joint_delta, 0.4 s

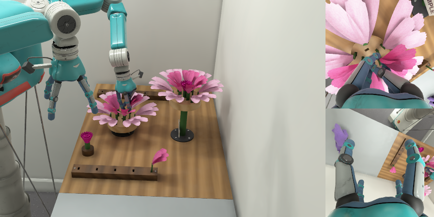R joints 105 44 -77 74 -71 99 143, 512 -152 447, 0 0 -100, 0 100 0, 126, tips 0 -73 123, 72 0 123, 0 72 123, -72 0 123. L joints 67 81 -97 121 63 -54 -90, 380 375 123, 19 3 -98, 89 42 18, 0, tips 0 -22 112, 7 0 126, 0 -26 131, -11 0 128. Torso joints 552. Base. Camera 1065 -817 946, -35 78 -52, 90 43 4

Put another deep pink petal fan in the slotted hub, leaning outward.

Rt500500500i500500500m500500500r500500500 L489488498491486506509500t500498498i488500494m500506499r512500495 B500500500
